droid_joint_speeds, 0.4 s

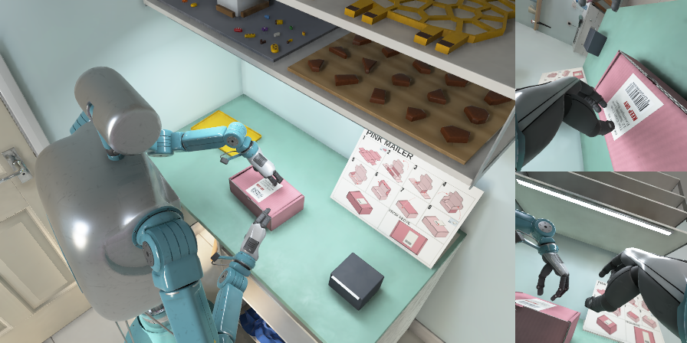R joints -11 41 -41 116 58 40 -24, 380 -124 958, 79 53 -31, 41 -8 91, 32, tips 15 14 125, 15 79 125, 6 43 74. L joints 43 18 -45 94 44 -66 -39, 525 37 906, 36 7 -93, -19 98 0, 30, tips 15 -24 125, 21 -70 126, 4 -69 125. Torso joints 348. Base. Camera -48 -737 1962, 38 57 -73, 81 -58 -3

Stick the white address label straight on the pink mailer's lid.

[0.01, 0.00, 0.00, -0.01, 0.00, -0.01, 0.00, 0.66, 0.000, 0.000, 0.000, 0.000, 0.000, 0.000, 0.000, 0.000, 0.000, 0.01, -0.05, -0.02, -0.23, 0.03, 0.15, -0.14, 0.68, 0.000, 0.000, 0.000, 0.000, 0.000, 0.000, 0.000, 0.000, 0.000, 0.000, 0.000, 0.000, 0.000]
